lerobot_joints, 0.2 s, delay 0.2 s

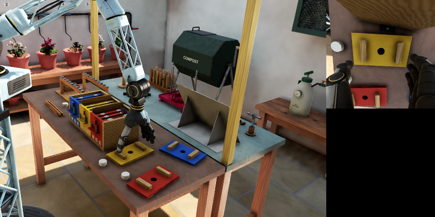R joints 55 55 -18 108 42 25 -74, 285 -563 81, 3 4 -100, 86 -51 0, 152, tips 0 -89 176, 30 87 178, 0 87 178, -30 87 178. Torso joints 617. Base. Camera -967 -969 832, 90 20 -40, 25 -97 7
{"j1.pos": 55.0, "j2.pos": 54.8, "j3.pos": -17.7, "j4.pos": 108.4, "j5.pos": 41.9, "j6.pos": 25.4, "j7.pos": -74.3, "grip.pos": 100, "thumb_x.pos": 0.0, "thumb_y.pos": -89.3, "thumb_z.pos": 176.3, "index_x.pos": 30.3, "index_y.pos": 87.4, "index_z.pos": 177.7, "middle_x.pos": 0.0, "middle_y.pos": 87.0, "middle_z.pos": 178.3, "ring_x.pos": -30.3, "ring_y.pos": 87.1, "ring_z.pos": 178.2, "t1.pos": 617.0, "forward.pos": 0.0, "left.pos": 0.0, "turn_left.pos": 0.0}

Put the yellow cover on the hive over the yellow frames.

{"j1.pos": 55.0, "j2.pos": 54.4, "j3.pos": -16.9, "j4.pos": 109.1, "j5.pos": 43.0, "j6.pos": 27.4, "j7.pos": -74.3, "grip.pos": 100, "thumb_x.pos": 0.0, "thumb_y.pos": -88.8, "thumb_z.pos": 176.4, "index_x.pos": 30.3, "index_y.pos": 86.6, "index_z.pos": 177.8, "middle_x.pos": 0.0, "middle_y.pos": 86.7, "middle_z.pos": 177.6, "ring_x.pos": -30.3, "ring_y.pos": 86.2, "ring_z.pos": 177.5, "t1.pos": 617.5, "forward.pos": 0.0, "left.pos": 0.0, "turn_left.pos": 0.0}
